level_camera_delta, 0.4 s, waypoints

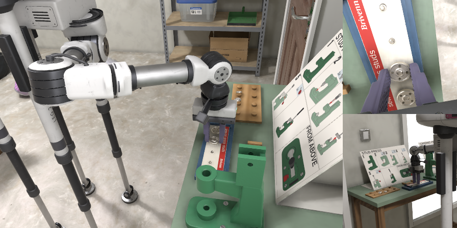R 80 560 616, 1 100 0, -97 1 25, 29. Camera 596, -5 60 80, 100 8 0

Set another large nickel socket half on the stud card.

R500501500500500500515
